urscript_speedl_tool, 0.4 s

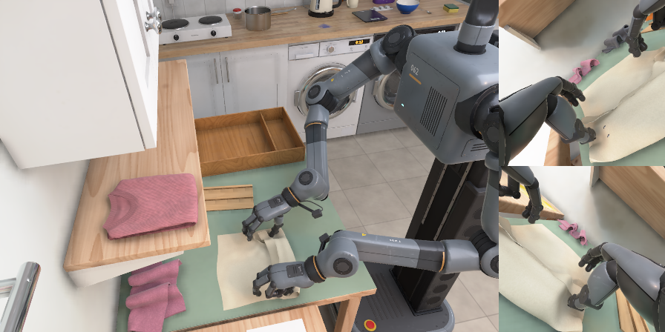R -5 848 687, -33 94 -10, -89 -34 -30, 63, tips 17 7 124, 27 86 125, 6 86 125, -13 40 67. L 22 849 500, -33 94 -1, 94 33 6, 60, tips 17 -8 123, 27 -84 125, 6 -84 125, -13 -41 67. Base. Camera 1699, -3 64 77, 100 5 0

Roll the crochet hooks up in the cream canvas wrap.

speedl(in_tool([-0.005, 0.022, 0.006, 0.00, 0.00, 0.00]), a=5) # right
rq_move(90) # right
set_thumb([0.001, 0.003, 0.000]) # right
set_index([0.000, 0.000, 0.000]) # right
set_middle([0.000, 0.000, 0.000]) # right
set_ring([0.000, 0.000, 0.000]) # right
speedl(in_tool([-0.004, -0.020, 0.007, 0.00, 0.00, 0.00]), a=5) # left
rq_move(98) # left
set_thumb([0.000, 0.000, 0.000]) # left
set_index([0.000, 0.000, 0.000]) # left
set_middle([0.000, 0.000, 0.000]) # left
set_ring([0.000, 0.000, 0.000]) # left
set_base([0.000, 0.000, 0.000])
